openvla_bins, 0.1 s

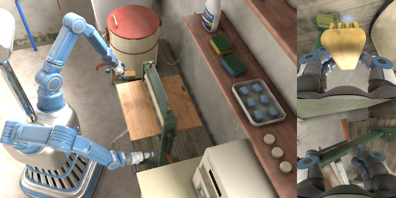R -5 310 1515, 80 6 59, -56 41 72, 71, tips 0 -72 116, 15 22 118, -15 22 118. L -163 -168 1925, 43 48 76, -13 -80 58, 45, tips 0 34 115, 15 -34 117, -15 -34 117. Camera 2163, 3 -59 -80

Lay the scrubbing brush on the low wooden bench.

135 132 133 120 135 123 157 128 128 128 128 128 128 128 128 128 129 134 146 127 132 133 67 128 128 128 128 128 128 128 128 128
